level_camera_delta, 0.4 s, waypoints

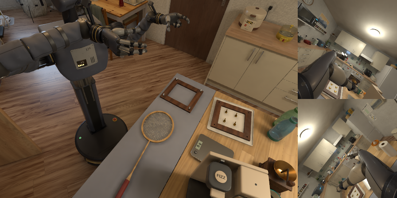R -9 329 554, 98 1 20, 20 1 -98, 96, tips 15 -12 123, 24 105 124, 6 106 125, -10 40 71, -22 38 64. L 198 467 953, 32 9 -94, -88 39 -26, 96, tips 15 12 123, 24 -105 124, 6 -106 125, -10 -40 66, -21 -39 60. Base. Camera 967, 5 76 64, 100 -7 0

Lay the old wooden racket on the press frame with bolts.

R497527481490495510482t500513501i500484501m500487500r500501496l500501496 L513530487515499502481t500487501i500516501m500513500r500500500l500500500
